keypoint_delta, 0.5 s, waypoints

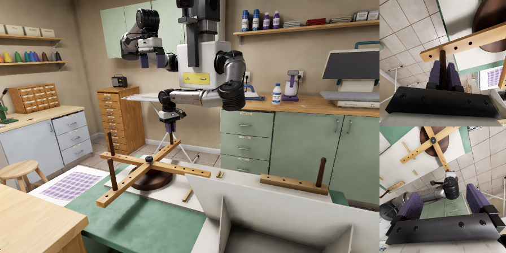R -160 23 882, 0 100 0, -77 0 64, 94. L -114 349 972, 0 100 0, -81 0 -59, 16. Base. Camera 520, -1 33 94, 100 4 0

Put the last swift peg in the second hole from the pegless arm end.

L500500500484500488516500511 B500500500
